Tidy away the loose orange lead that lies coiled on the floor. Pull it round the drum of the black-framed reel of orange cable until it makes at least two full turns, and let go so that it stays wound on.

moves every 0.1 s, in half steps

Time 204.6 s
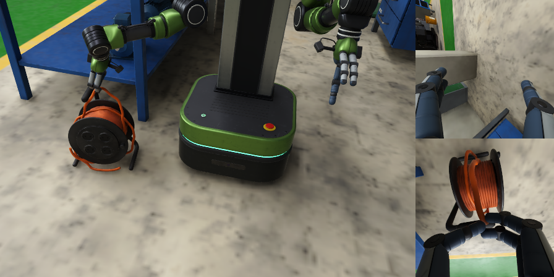C537 R409668537478597499488497401000t500493627i512509633m488500625e494599562 L597609449483564425515577563126t500575645i512426647m488426647e602596557

Rt500517486m500494497
Ri500479486
Rt500517486
R500490500t500518486m500494496
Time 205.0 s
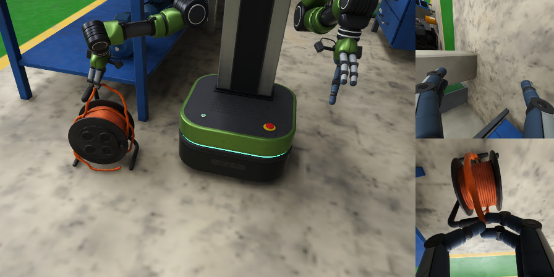C537 R410665537478597499488497401000t500493628i512509633m488500626e495599562 L597609449483564425515577563126t500575645i512426647m488426647e602596557

Ri500479485
Ri500478485
hold
Rt500518485
R500494500m500493496
R506510501500498504500
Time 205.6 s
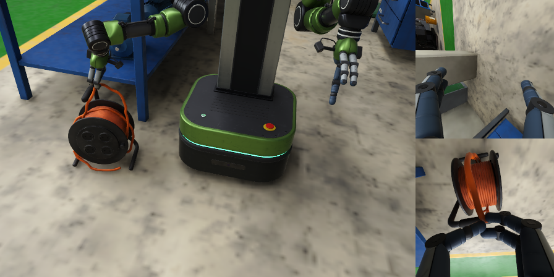C537 R410665537478597499488497401000t500493628i512509634m488500626e495599562 L597609449483564425515577563126t500575645i512426647m488426647e602596557

R514528502501498508500
R520548500501496512500
R524562501500496514500
R530568500500496514500
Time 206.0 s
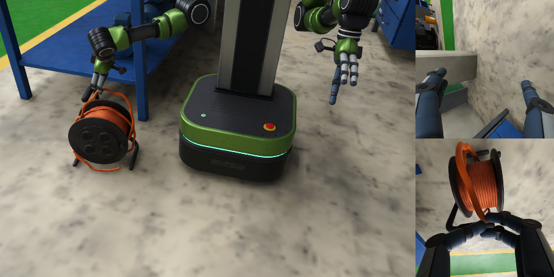C537 R412671537473596500490497401000t500494628i512509634m488499626e497598564 L597609449483564425514577563126t500575645i512426647m488426647e602596557

R536568500500496516500
R540566501498494516500
R540574501498494516500
R542574501498494518500
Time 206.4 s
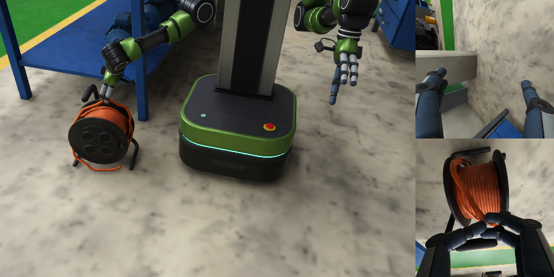C537 R417682537464593499493496400000t500494628i512509634m488499626e501598567 L597609449483564425514577563126t500575645i512426647m488426647e602596557

R542570499500496518500
R542564501500496518500
R538560498498496516500
R536558500498498516500
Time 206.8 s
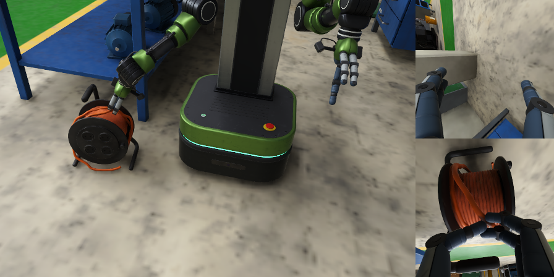C537 R422692537456590498495495400000t500494628i512509634m488499626e503598569 L597609449483564425514577563126t500575645i512426647m488426647e602596557

R534558500498498516500
R534556500498498516500
R534554500498498514500
R532552500498498514500
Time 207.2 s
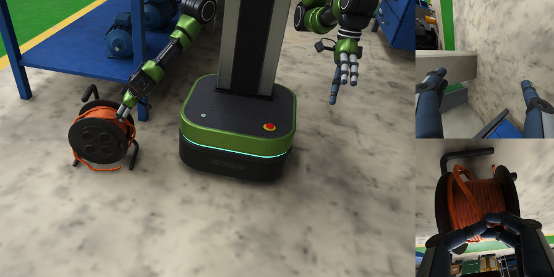C537 R428702537448585497496494400000t500494627i512509634m488499626e501598569 L597609449483564425514577563126t500575645i512426647m488426647e602596557

R528548499499498512500
R520534500
R514520502500500504500
Rt500517486
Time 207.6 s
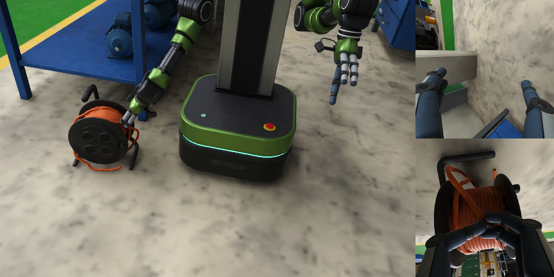C537 R431708536443582496497493400000t500494627i512509634m488499626e499598568 L597609449483564425514577563126t500575645i512426647m488426647e602596557

hold
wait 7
Rt500514489i500481487m500497497
Rt500500496i500495493m500509501
Rt500483501i500512497m500521504
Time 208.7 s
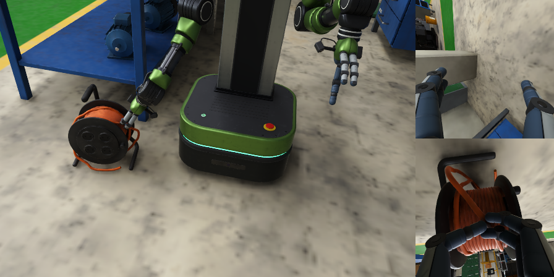C537 R432708536443582496497493400000t500494627i512509634m488499626e499598568 L597609449483564425514577563126t500575645i512426647m488426647e602596557

Rt500478503i500518498m500525505
Rt500477504i500519498m500526505
Rt500488502i500513498m500523504
Rt500496500i500506497m500518503
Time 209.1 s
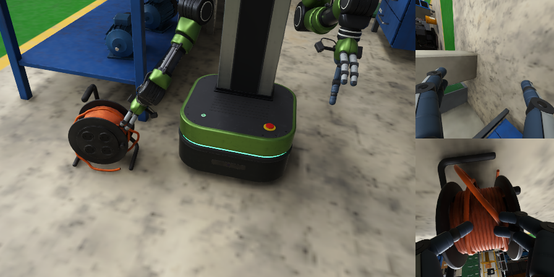C537 R432708537443582496497493400039t500471629i512532631m488523629e499598568 L597609449483564425514577563126t500575645i512426647m488426647e602596557

Rm500515502
R504490498i500495498m500512503
R515476496500498496500i500492498
R527456495501498494500i500489498
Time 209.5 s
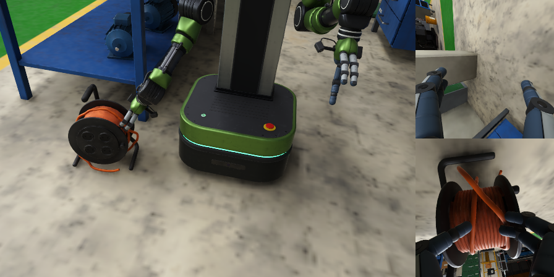C537 R432707536443582496497493400046t500471629i512539631m488529629e500598569 L597609449483564425514577563126t500575645i512426647m488426647e602596557

R539438494501498492500i500486497m500509503
R539420492499498488500i500485497m500508504
R531406492500498482500i500484496
R517398490499498476500i500483495
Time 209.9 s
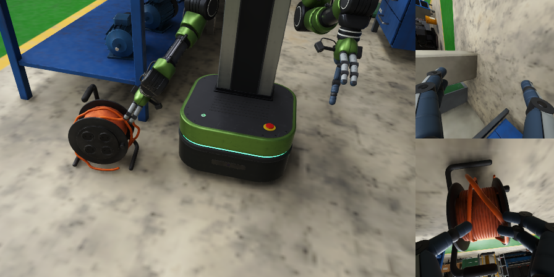C537 R438696535448585496497493400042t500471629i512535632m488526630e505597578 L597609449483564425514577563126t500575645i512426647m488426647e602596557

R505396493497500471500i500483495m500511504
R497404494497500471500i500499501m500496499
R493420495499500476500i500505503m500492498
R494442497500500482500i500507503
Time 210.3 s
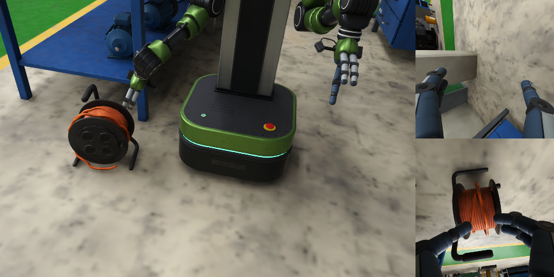C537 R439681534461592495496493400039t500471629i512523629m488532632e510595581 L597609449483564425514577563126t500575645i512426647m488426647e602596557

R496466498499500490500
Rm500498499
hold
hold
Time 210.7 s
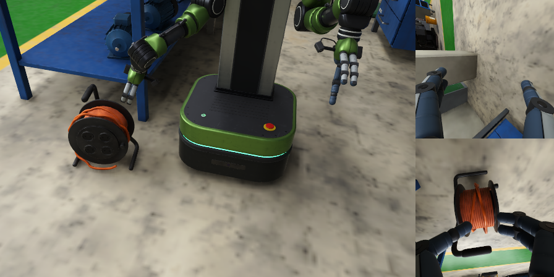C537 R438677534466594494496493400039t500471629i512527630m488528631e511595580 L597609449483564425514577563126t500575645i512426647m488426647e602596557

hold
Ri500501501
Rt500494506i500506506m500505506
Rt500480515i500520515m500519515
Rt500464516i500535516m500536516
Rt500464510i500539509m500539509
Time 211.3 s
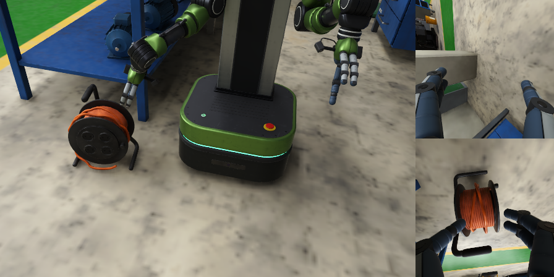C537 R438677534466594495496493400078t500452643i512547645m488547645e511595580 L597609449483564425514577563126t500575645i512426647m488426647e602596557

Ri500526502
Rt500487499i500513499
Rt500494499
Rm500501500
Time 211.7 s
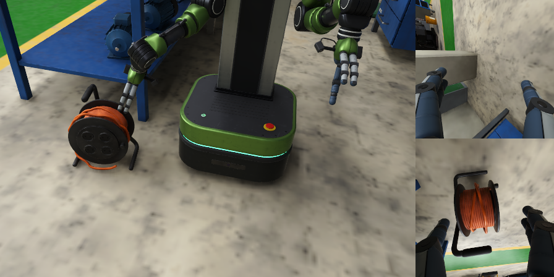C537 R438677534466594495496493400126t500426646i512574647m488573646e511595580 L597609449483564425514577563126t500575645i512426647m488426647e602596557

R498502502t500504500i500495500m500495500
R494516501499494508500t500512500i500488500m500487500
R486532502496490514500t500512500i500488500
R482546502495486522500t500511500i500489500m500489500
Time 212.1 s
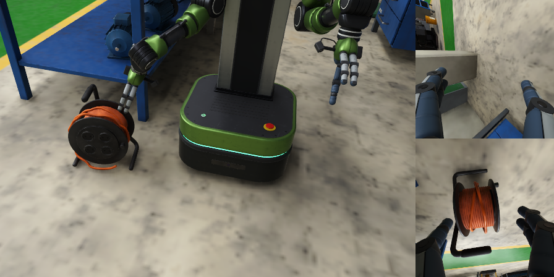C537 R437679534463593493498492400111t500435646i512564647m488562647e511595580 L597609449483564425514577563126t500575645i512426647m488426647e602596557

R477552503493484525500t500511500i500489500m500488500
R477556503493482527500t500511500i500489500m500488500
R477556503493482527500t500511500i500489500m500488500
R478554501493482525500t500511500i500489500m500488500
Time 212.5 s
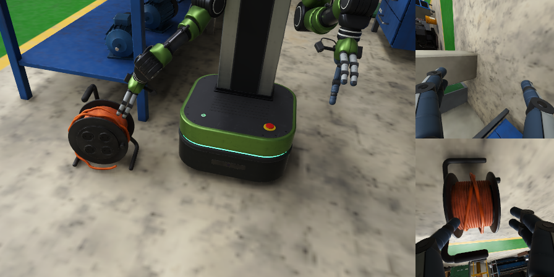C537 R433687534452587487508489401085t500448646i512551647m488549647e511595581 L597609449483564425514577563126t500575645i512426647m488426647e602596557

R480550502495484524500t500511500i500489500m500488500
R486534500t500511500i500489500m500488500
R494520501t500511500i500488500m500488500
R498508500498498504500t500512500i500488500m500488500
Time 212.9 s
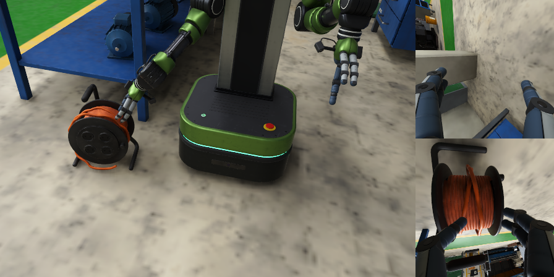C537 R430694534444581481516488402058t500461646i512538647m488535647e510596580 L597609449483564425514577563126t500575645i512426647m488426647e602596557

Rt500512500i500488500m500488500
Rt500513500i500487500m500488500
Rt500512500i500488500m500495500
Rt500506500i500494500m500495500
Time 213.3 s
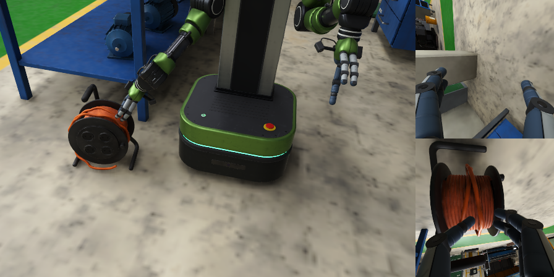C537 R430694534444580481516488402030t500476646i512523647m488523647e510596580 L597609449483564425514577563126t500575645i512426647m488426647e602596557

Ri500499500m500499500
R498496502500500498500t500507497i500495498m500493498
R482490502501504492500t500505500i500494500m500495500
R463480504502510482500t500504500i500495500m500495500
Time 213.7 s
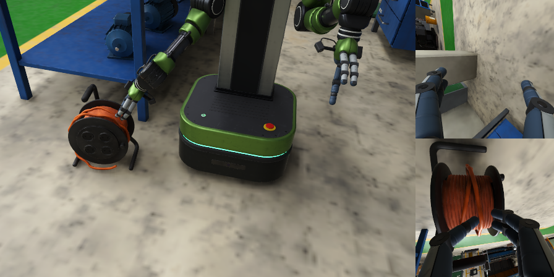C537 R430694534445581481516488402018t500483644i512518646m488518646e510596579 L597609449483564425514577563126t500575645i512426647m488426647e602596557

R441472505503516474500t500503499i500497499m500497499
R427466506504520466500t500515494i500489496m500488496
R417470506504520462500t500500501i500499500m500499500
R415476506504520462500t500496502
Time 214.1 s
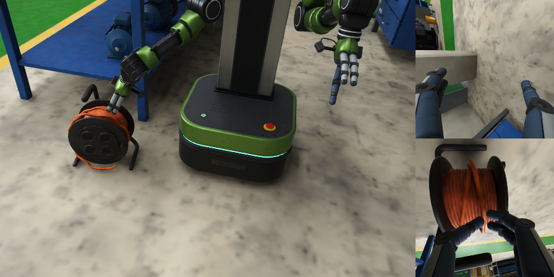C537 R420690535457589487505488401002t500491642i512511644m488510644e506597571 L597609449483564425514577563126t500575645i512426647m488426647e602596557

R413486506502520462500
R417496506502520464500
R429508506501516470500
R445520504501512478500
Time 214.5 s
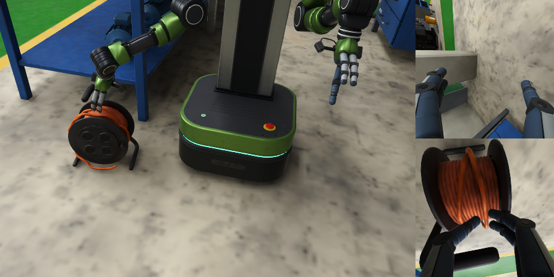C537 R408689536474596492492489401014t500484645i512515646m488515646e490598560 L597609449483564425514577563126t500575645i512426647m488426647e602596557

R464530500
R478534499
R488526499
hold
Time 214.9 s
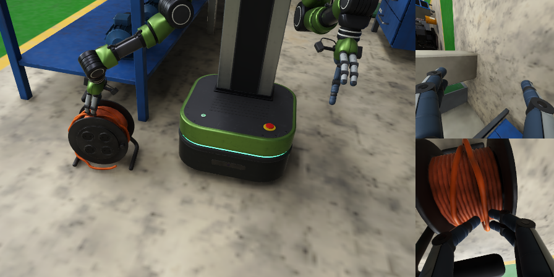C537 R403694536479597492489490401014t500484645i512515646m488515646e481597556 L597609449483564425514577563126t500575645i512426647m488426647e602596557

hold
R500500500500500500500
hold
hold
R500502500
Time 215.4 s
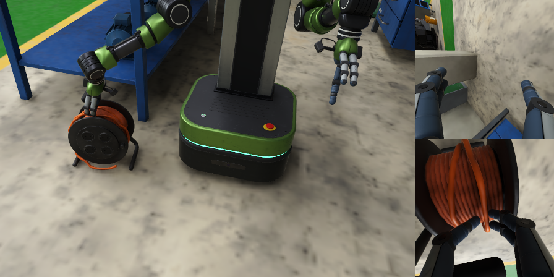C537 R403695536479597493489490401014t500484645i512515646m488515646e481597555 L597609449483564425514577563126t500575645i512426647m488426647e602596557

R500506500
R498508500
R498510500
R498510500
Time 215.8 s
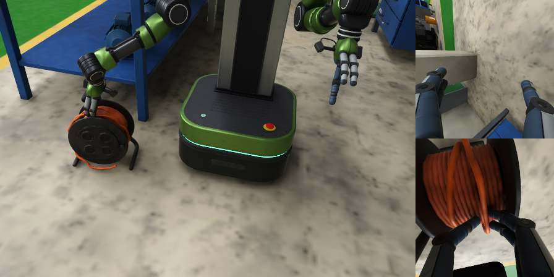C537 R402696536479597493489490401014t500484645i512515646m488515646e480597555 L597609449483564425514577563126t500575645i512426647m488426647e602596557

R498512500
R498512500
R496512500
R500498500
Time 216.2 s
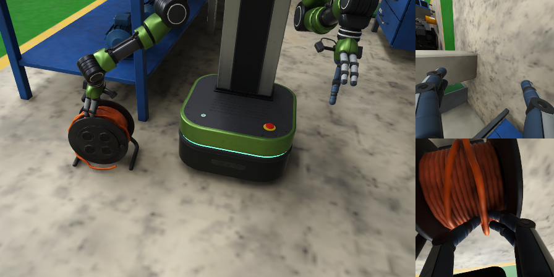C537 R402697535479597493489490401013t500484645i512514646m488515646e478597554 L597609449483564425514577563126t500575645i512426647m488426647e602596557

R502498500i500501501
Ri500502501
hold
Ri500502501
hold
Rt500501500i500501501
R502500502t500505500i500496500m500496500
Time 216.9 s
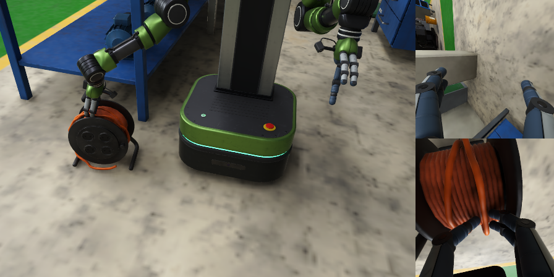C537 R402697535479597493489490401014t500484645i512515647m488515646e479597554 L597609449483564425514577563126t500575645i512426647m488426647e602596557

Ri500495500
Rt500505500i500495500
Rt500505500i500494500m500495500
Rt500506500
Rt500502499i500493499m500494499
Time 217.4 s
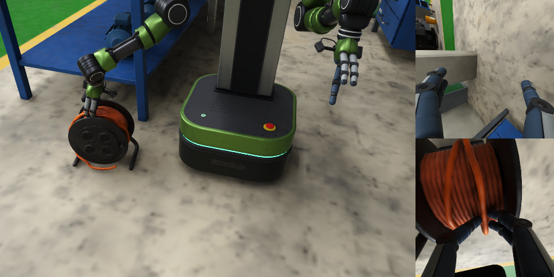C537 R402697535479597492489490401009t500487647i512512648m488513648e479597554 L597609449483564425514577563126t500575645i512426647m488426647e602596557

Ri500492499m500493499
Rm500492499
Ri500492499m500492499
Ri500491499m500492499
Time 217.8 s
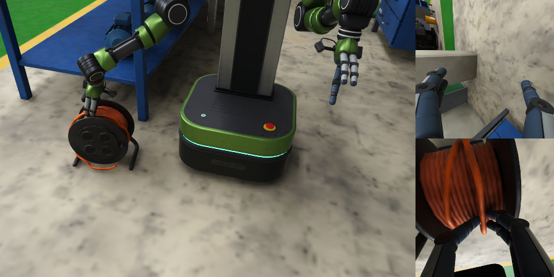C537 R402696535479597492489490401009t500484647i512510648m488509648e479597554 L597609449483564425514577563126t500575645i512426647m488426647e602596557

Rm500497498
Rt500505498i500491498
Rt500518492i500486493m500486493
Rt500529485i500477488m500476489
Rt500536478i500471483m500470484
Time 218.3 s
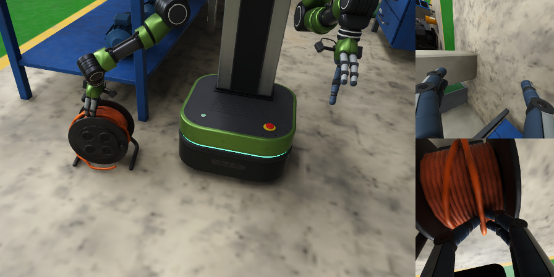C537 R402696535479597492489490401007t500484646i512508648m488508647e479597554 L597609449483564425514577563126t500575645i512426647m488426647e602596557

hold
hold
R518500500504494504500i500472484
R536496500507490509500
R553498498508488517500
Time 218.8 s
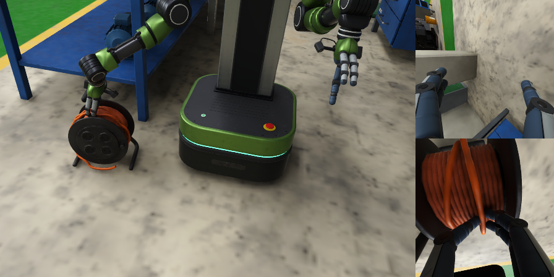C537 R403696535477597493491491401006t500484646i512507647m488508647e481597555 L597609449483564425514577563126t500575645i512426647m488426647e602596557

R561500497505492523500
R563506497505496527500
R563508495502498530500
R559512495502500530500t500531483i500476487m500475487
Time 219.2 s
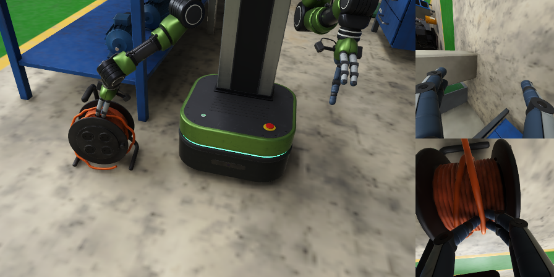C537 R413697535465594496495494400006t500484646i512507647m488508647e492599561 L597609449483564425514577563126t500575645i512426647m488426647e602596557

R559516497500500530500t500526487i500479490m500479490
R557522497500500530500t500521491i500484493m500483493
R557528497500498530500t500524488i500481491m500481491
R555534496500498530500t500528486i500479489m500478489
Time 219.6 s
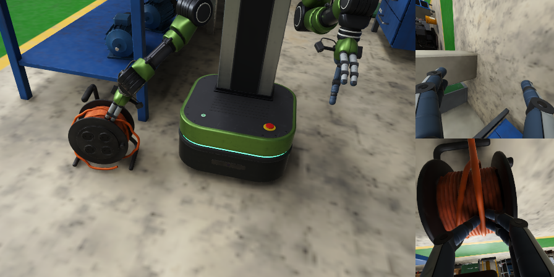C537 R421699534450586497496494400007t500484646i512508648m488508647e498598566 L597609449483564425514577563126t500575645i512426647m488426647e602596557

R553538498501500528500t500531483i500476487m500476487
R548542500501500526500t500533481i500474486m500474486
R546544499501500526500t500536478i500471483m500472484
R542546499501500522500
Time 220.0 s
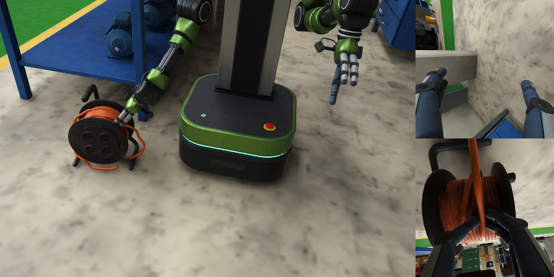C537 R428705534437577497497494400006t500484646i512508648m488507647e498598566 L597609449483564425514577563126t500575645i512426647m488426647e602596557

R536544498502500520500
R524532499i500472484
R514520500501500506500m500472485
R506512501
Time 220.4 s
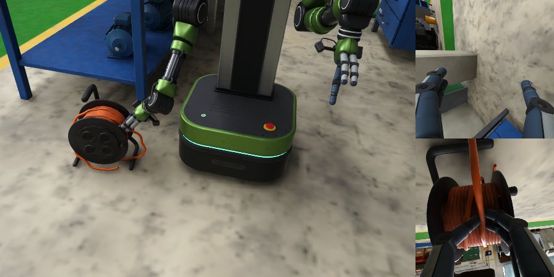C537 R432709534429571498498495400006t500484646i512508648m488507647e494598561 L597609449483564425514577563126t500575645i512426647m488426647e602596557

hold
hold
hold
R498504500502502504500
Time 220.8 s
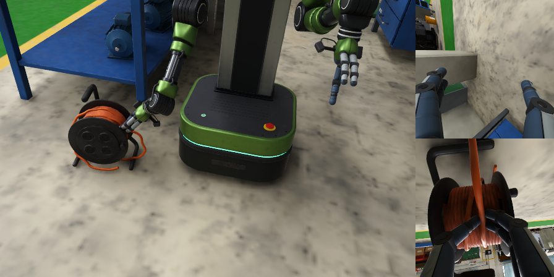C537 R433710534429570498498495400006t500484646i512508648m488507647e494598560 L597609449483564425514577563126t500575645i512426647m488426647e602596557

R498502502503504510500
R496502502504504517500
R494500501506506519500
R494500501506506521500
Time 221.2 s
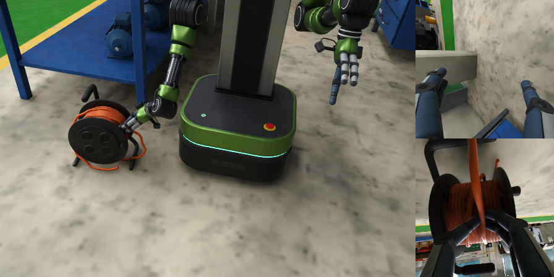C537 R432710534423564502496498400006t500484646i512508647m488507647e491598555 L597609449483564425514577563126t500575645i512426647m488426647e602596557

R494496501506506521500
R494494501504504515500
hold
hold
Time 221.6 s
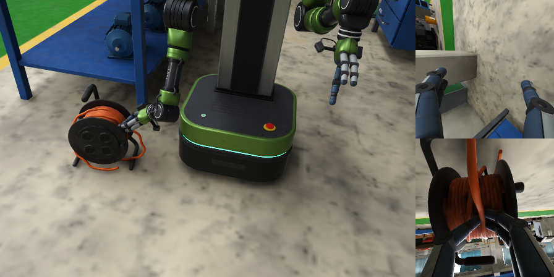C537 R432709534418557505494499400006t500484646i512507647m488507647e487596543 L597609449483564425514577563126t500575645i512426647m488426647e602596557

hold
R498500500
hold
Rt500533481i500474486m500474486
Rt500528485i500478489m500478489
Rt500523489i500483492m500482492
Rt500517493i500488495m500487495
Rt500514495i500490496m500489496
